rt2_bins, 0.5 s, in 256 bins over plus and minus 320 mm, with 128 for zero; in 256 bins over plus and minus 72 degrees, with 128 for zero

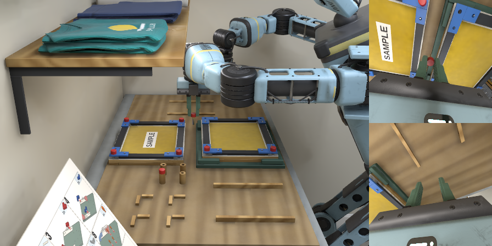R 538 -227 118, 0 0 -100, -1 -100 0, 40. L 580 88 129, 0 0 -100, -97 -26 0, 16. Base. Camera 233 1384 655, 26 -88 -39, -96 -28 -1

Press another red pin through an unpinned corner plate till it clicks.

0 128 128 128 128 128 128 163 123 84 125 127 128 127 255 128 128 128
